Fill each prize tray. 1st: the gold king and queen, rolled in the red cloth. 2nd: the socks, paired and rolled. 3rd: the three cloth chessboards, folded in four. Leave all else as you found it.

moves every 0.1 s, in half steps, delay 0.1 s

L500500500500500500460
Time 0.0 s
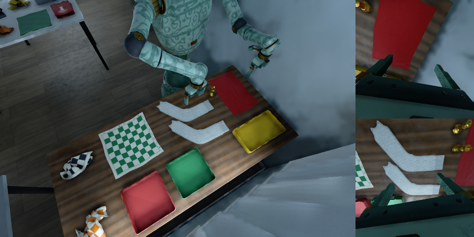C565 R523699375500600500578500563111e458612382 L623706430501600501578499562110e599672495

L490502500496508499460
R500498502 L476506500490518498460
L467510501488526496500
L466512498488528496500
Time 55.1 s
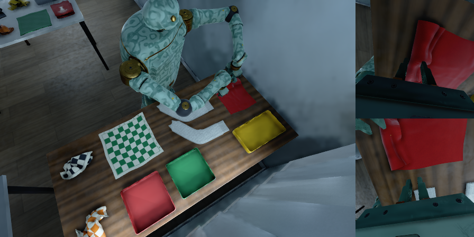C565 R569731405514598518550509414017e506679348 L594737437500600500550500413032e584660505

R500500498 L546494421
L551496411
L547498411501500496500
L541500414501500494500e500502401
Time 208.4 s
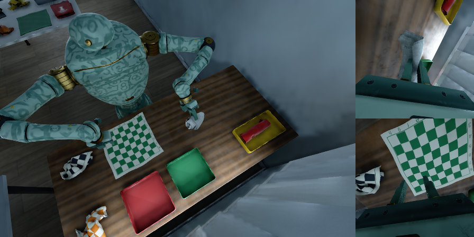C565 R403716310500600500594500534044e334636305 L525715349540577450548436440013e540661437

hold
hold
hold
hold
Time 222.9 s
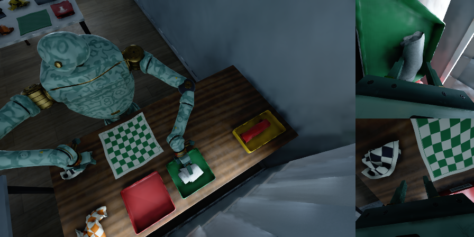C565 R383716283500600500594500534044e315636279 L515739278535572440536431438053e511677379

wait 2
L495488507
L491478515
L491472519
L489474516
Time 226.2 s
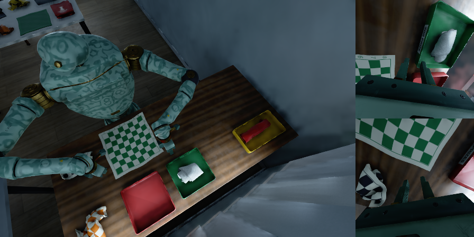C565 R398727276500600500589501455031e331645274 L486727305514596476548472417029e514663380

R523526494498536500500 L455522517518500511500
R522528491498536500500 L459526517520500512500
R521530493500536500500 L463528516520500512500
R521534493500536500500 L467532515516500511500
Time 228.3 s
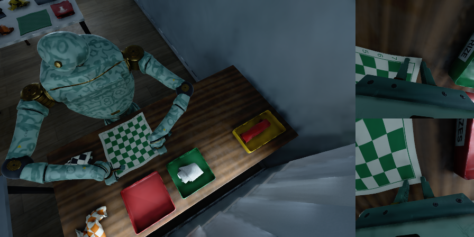C565 R408748273500600500550500414031e343662273 L472750312500600500550500414029e508674371

hold
L500500500
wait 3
R500500502 L500502500
R500502502 L500504500
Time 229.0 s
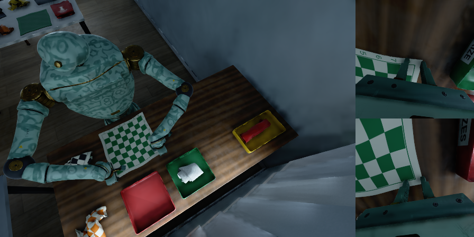C565 R409749273500600500550500414031e344662273 L472751312500600500550500414030e508675371

hold
R500502500500500500497
R498502500500500500496
hold
R500502500500500500503
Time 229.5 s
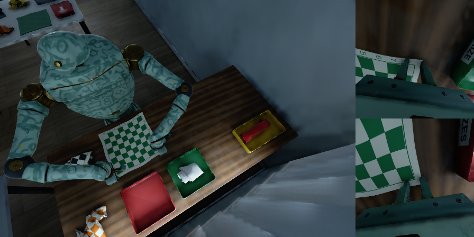C565 R408750273500600500550500414027e344662273 L472751312500600500550500414030e508675371

hold
hold
R498502500500500500495 L500504500500500500495
hold
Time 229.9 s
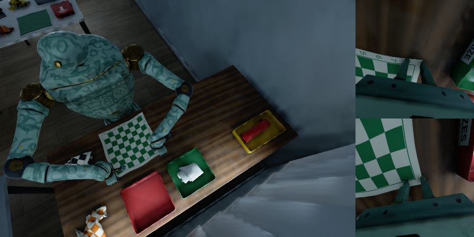C565 R409750273500600500550500414029e344662273 L472751312500600500550500414030e508675371

R500502500500502500495
L500504502500500500495
R500502502500500500495
L500504502500500500495
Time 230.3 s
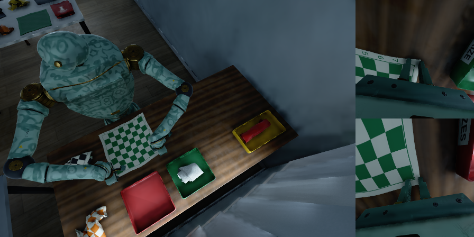C565 R408750273500600500550500413021e344662273 L472751312500600500550500414020e508675371

R500502500500500500495
L500504500500500500495
R498502500500500500497
L500504502500500500497
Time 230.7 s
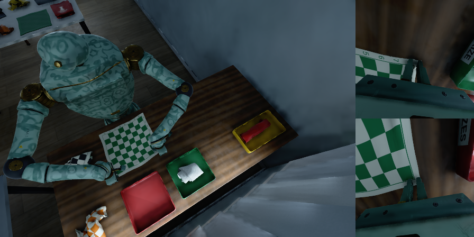C565 R409750273500600500550500413007e343662273 L472751312500600500550500414012e508675371

R500502502500500500497 L500504502
L500504502500500500497
hold
L500504500500500500497
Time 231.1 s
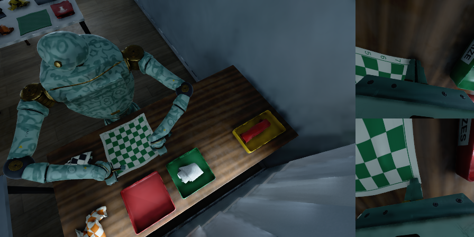C565 R409750273500600500550499414000e343662273 L472751312500600500550500414003e508675371

hold
hold
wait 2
L502504502500500498505
hold
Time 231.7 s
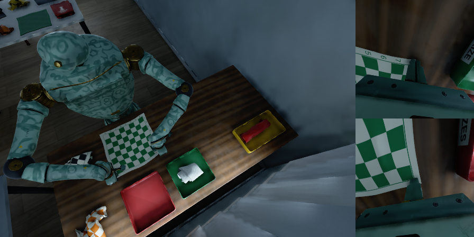C565 R409750273500600500550499414000e343662273 L472751312500600500550500414002e508675371

L500504500500500500500
hold
hold
R498502500
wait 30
R500494500
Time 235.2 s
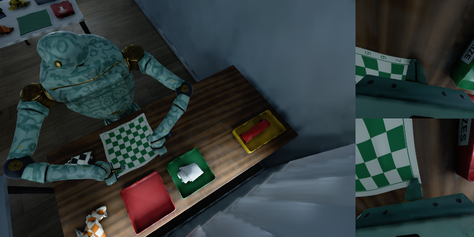C565 R409750273501600500550499414000e343662273 L472751312500600500550500414002e508675371

R500490500
R500490500
hold
hold
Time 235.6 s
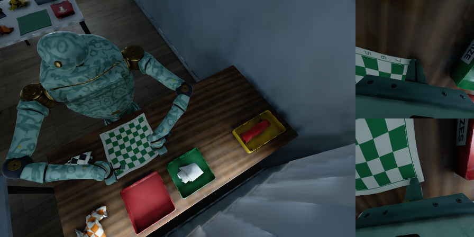C565 R408748273500600500550500413000e343661273 L472751312500600500550500414002e508675371

hold
hold
hold
R500502500
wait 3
R500498500500500500531
hold
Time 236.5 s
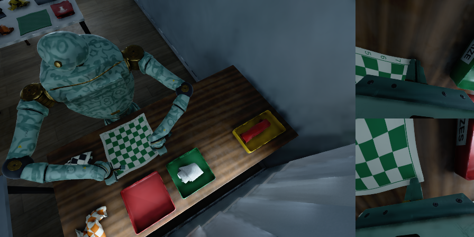C565 R408748273500600500550500413000e343661273 L472751312500600500550500414002e508675371

R500500500
hold
hold
hold
R500504500
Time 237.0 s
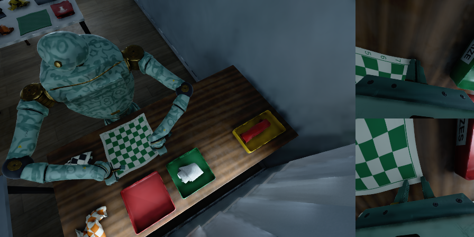C565 R408748273500600500550500413032e343661273 L472751312500600500550500414002e508675371

R500510500
R500510500
R500506502
R500506502
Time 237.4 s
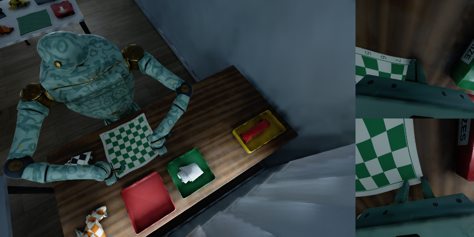C565 R408750273500600500550499413032e343662273 L472751312500600500550500414002e508675371

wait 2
R500506502502500500497
hold
R500506500500500500497
hold
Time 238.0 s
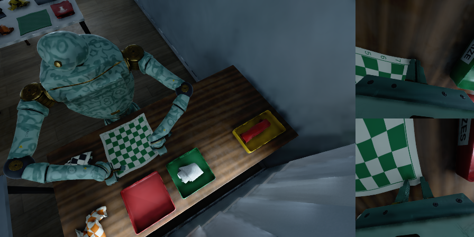C565 R409750273500600500550500413026e343662273 L472751312500600500550500414002e508675371

R498506502500500502497
hold
R500506500500500500497
hold
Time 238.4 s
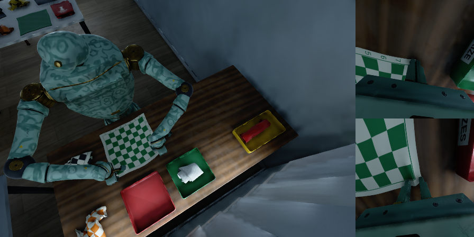C565 R409750273500600500550500413020e344662273 L472751312500600500550500414002e508675371

R498506502500500500497
hold
R498506500502500500497
hold
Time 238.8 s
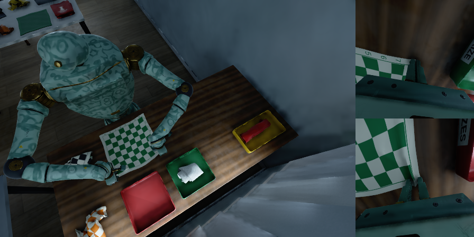C565 R409750273500600500550500413015e343662273 L472751312500600500550500414002e508675371

R500506500500500500497
hold
R498506502500500502497
hold
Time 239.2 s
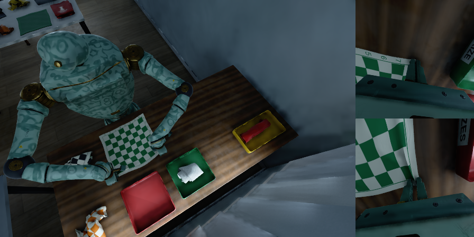C565 R409750273500600500550500413008e344662273 L472751312500600500550500414002e508675371

R498506500500500500497
hold
hold
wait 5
R500486500498500500497 L502486500498500498500e504484501
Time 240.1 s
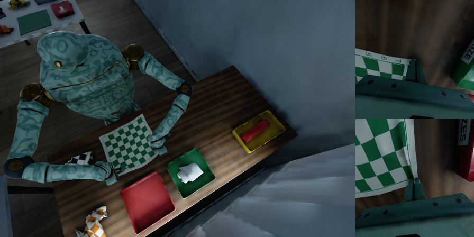C565 R409750273500600500550500413003e343662273 L472751312500600500550500414002e508675371

R500468500496500499500 L502466500496500497500
R500454500492500497500 L500454498492500497500
R500452500493500495505 L500452498493500495500
R500454498491500494500 L503454496493500495500
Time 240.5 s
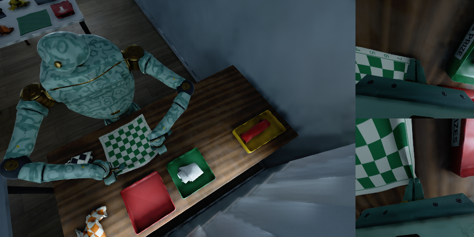C565 R409743273502600496550495414003e341657273 L472744311502600496550495414002e509669372

R501454496491500494500 L503454496491500494500
R501454496491500494500 L503454496491500494500
R503454496491500494500e489464502 L503454496491500494500
R503454496490500496500e491466503 L503454494491500494500
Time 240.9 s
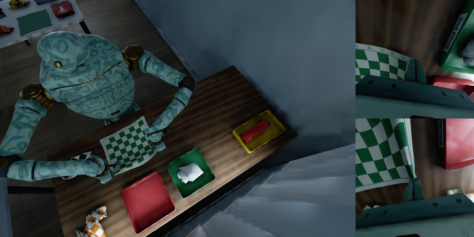C565 R409733272507599489550487414003e338650273 L473734310506599489550487414002e511664374

R502454498490500496500e489472502 L503456496491500494500
R500454498491500494500e485472504 L502456498491500494500
R500454498491500494500e487476504 L502454500491500494500
R500452498489500494500e485472506 L500452500491500494500
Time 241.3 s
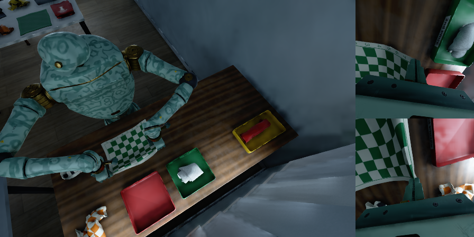C565 R409723271510598482549479415003e335644274 L474724309510598482549479415002e512658376

R500454500489500494500 L500454498491500494500
R500454500491500494500 L502454498489500494500
R500458500493500495500 L502460500491500494500
R500472500494500497500 L500474500
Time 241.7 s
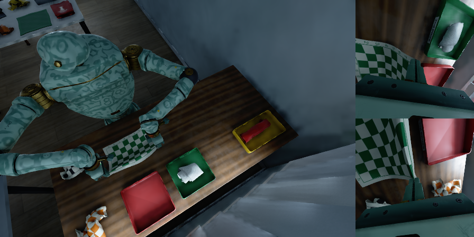C565 R409713271515596475548471417003e332639275 L474714309514596474548470417002e513653378

L500490500
hold
hold
hold
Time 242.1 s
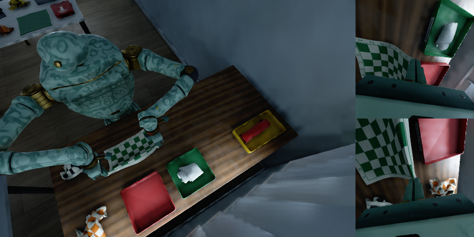C565 R409711271515595473548469418003e332638275 L474712309515595473548469418002e513652378

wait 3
R497500504 L497500504
R489504518 L488504520
R480510535 L478510537
R475514542 L474514546
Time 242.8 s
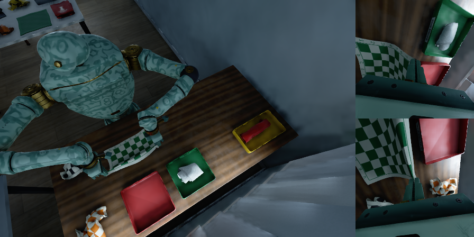C565 R408711272515595474548469418003e331638275 L473713310515595473548469418002e513652378

R475518540 L474516544
R477524539500502502500 L475522540500500498500
R478528537499502504500 L477528539503498496500
R478532535 L477532539
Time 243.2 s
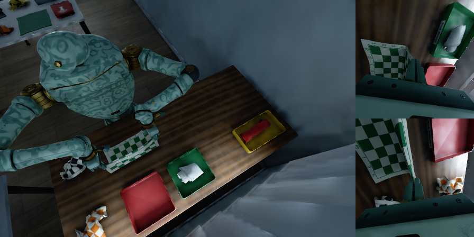C565 R403716282515595473547469418003e330640275 L467717321516595473547469418002e514654380

R478534533497500504500 L478534537502500498500
R480534533 L478536535503500496500
R480534533499502504500 L478536535503498496500
R479536531499502504500 L478536535
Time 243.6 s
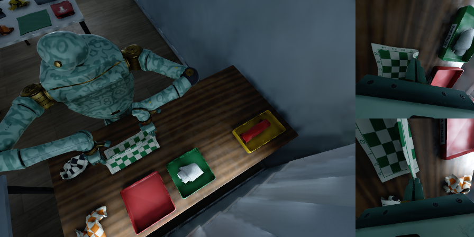C565 R399723288513595472548469418003e332643274 L463724328518595475547469418002e514657378

R481536529 L480536533502498498500
R483536530498500502500 L480538533503498496500
R481538529497502504500 L481540531
R481540527 L481540529501500496500
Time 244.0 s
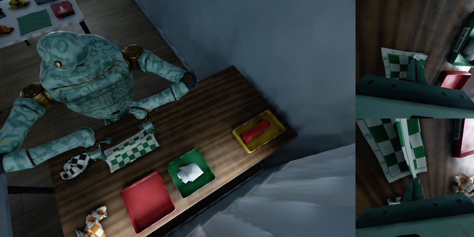C565 R395731294511595471548469418003e335648273 L459732335520595476548469418002e512662375

R484540526500500502500 L483540530
R484540524498500502500 L483542528502500498500
R486538522498500502500 L485540526502498498500
R491524515 L491526515
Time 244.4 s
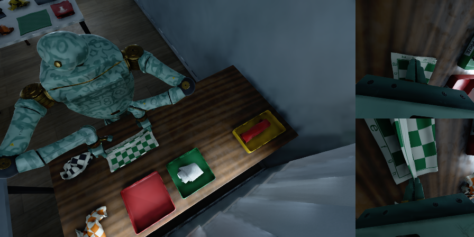C565 R391740300509595469548469418003e339654273 L455741341522595477548469418002e509669372

R497508506 L497508506
hold
hold
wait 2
R495508503e508500499 L497508504
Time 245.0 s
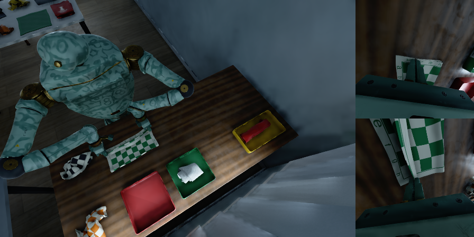C565 R390743301508595469548469418003e341657273 L454744343523595478548469418002e508671372

R493516505e510504500 L493516507
R493518507e508514501 L490520509
R495516507e504516501 L493516507
R495510505 L495510505
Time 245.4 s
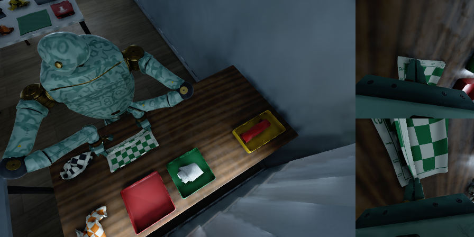C565 R389746303508595469548469418003e343659273 L452748344523595478548469418002e507675371

hold
hold
hold
hold
R497498508505500505517 L497498508506500503517
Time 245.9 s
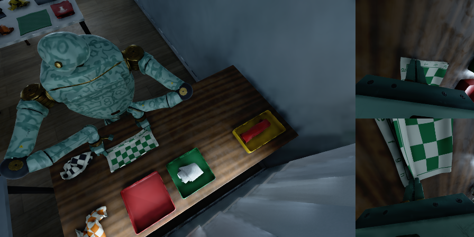C565 R389747303508595469548469418003e342660273 L452748344523595478548469418002e507675371

R494498513509500506500 L492498513509500506500
R494498509
L497498504
hold
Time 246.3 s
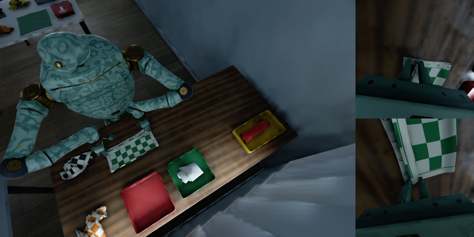C565 R388747305506596473549474417020e342659272 L451748346520596482549474417019e507675371

hold
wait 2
R494494511507500505500 L494496511508500503500
R488492520515500509500 L488494520515500509500
R486494524516500511500 L486494524517500509500
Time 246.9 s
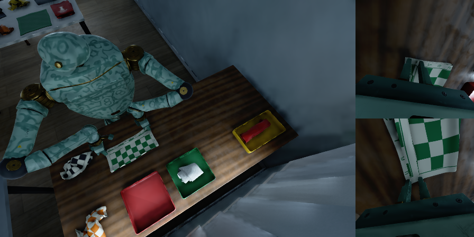C565 R387746306504597477549478416020e341659272 L450748347519597485549478416019e507674371

R485498526516500511500 L485498526517500509500
R485502528517500509500 L484500526516500511500
R485502526515502509500 L484502526514500511500
R488500522513502508500 L486500522513500508500
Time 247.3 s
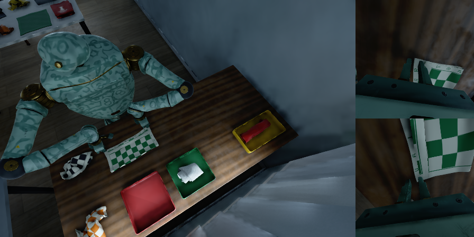C565 R384746312496599489550492414020e340660272 L447747353511599497550492414019e508673371

R491496517513500506500 L491498517511500506500
R496490510512500504500 L494490509509500506500
R499482506508500503500 L495480505507500505500
R499472504505500505500 L497472504508500503500
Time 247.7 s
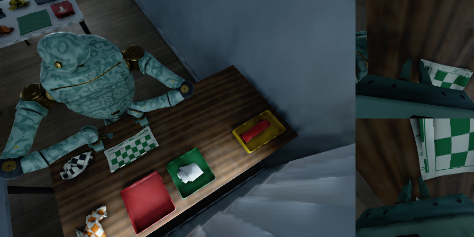C565 R383745314492600497550501413020e338660272 L445746356507600505550501414019e509673372

R499468504505500505500 L498468502506500503500
R500478502 L498478502504500503500
hold
hold
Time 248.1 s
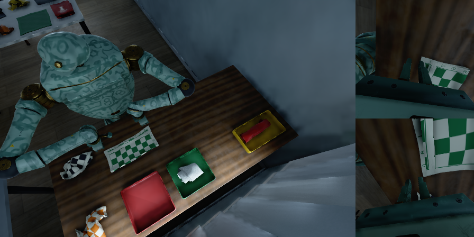C565 R382740315489599500550505413020e337656272 L445741356505600509550505414019e509668372

hold
R517500495501500494540 L495500481496500501540
R532502491500500490540 L492502462491500505540
R536504490500500488527 L491504456489500506534
R534506493500500488500 L493504460489500506500
